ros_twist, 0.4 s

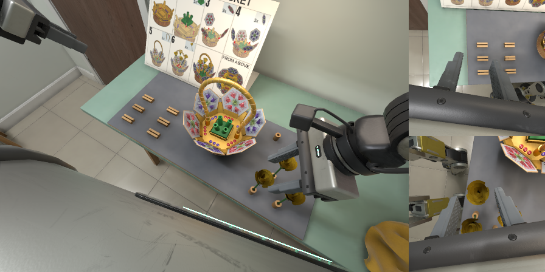R 254 -72 163, -7 42 -91, 99 16 0, 51. L 370 415 257, 52 -25 -82, -42 -91 0, 40. Base. Head 19 60. Camera 103 21 504, 47 16 -87, 32 -95 0

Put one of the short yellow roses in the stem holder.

right_twist: {linear: {x: -0.001, y: 0.006, z: -0.021}, angular: {x: 0.00, y: 0.00, z: 0.00}}
right_gripper: {position: 0.051}
left_twist: {linear: {x: 0.000, y: 0.000, z: 0.000}, angular: {x: 0.00, y: 0.00, z: 0.00}}
left_gripper: {position: 0.040}
cmd_vel: {linear: {x: 0.000, y: 0.000}, angular: {z: 0.000}}
head: {pan: 0.00, tilt: 0.00}
